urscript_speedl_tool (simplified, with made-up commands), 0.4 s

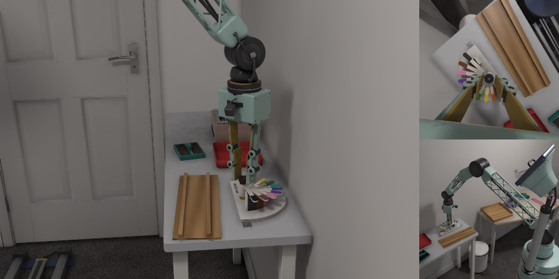R 84 560 1229, 0 100 0, -76 0 65, 37. Base. Camera 649, -1 35 94, 100 2 0

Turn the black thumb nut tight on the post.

speedl(in_tool([0.000, 0.000, 0.000, 0.01, 0.00, -1.55]), a=5)
rq_move(202)
set_base([0.000, 0.000, 0.000])
